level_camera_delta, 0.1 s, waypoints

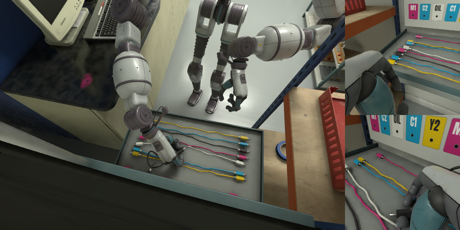R -19 738 200, 48 87 12, 21 2 -98, 11, tips 24 36 134, 26 80 136, 9 54 93. L 190 696 412, -41 89 -21, -45 1 89, 17, tips 24 -32 133, 25 -84 135, 9 -55 93. Base. Camera 1539, -7 88 46, 100 7 0

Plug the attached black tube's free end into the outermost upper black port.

R500502500500500500501t500500500i500500500m500500499 L500500500500500501501t500500500i500499500m500500500 B500500500
